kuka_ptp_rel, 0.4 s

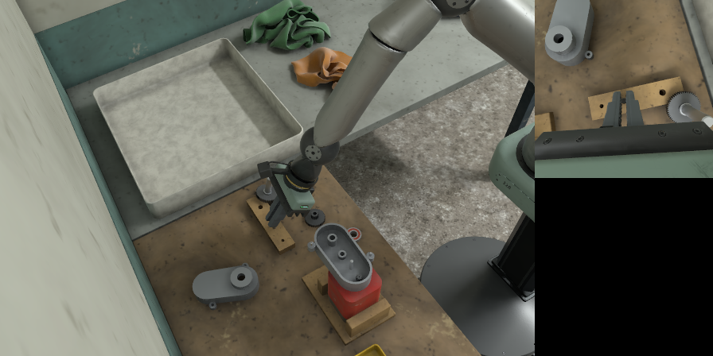R joints 37 44 15 107 29 0 130, 600 -232 52, 50 -7 -86, -14 -99 0, 7. Torso joints 540. Camera 832 335 987, -23 -57 -79, -87 48 -9

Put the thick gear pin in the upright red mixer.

PTP_REL {A1 -1.56, A2 -9.57, A3 -0.80, A4 2.61, A5 -8.19, A6 7.21, A7 8.69}
GRIP(0.4)
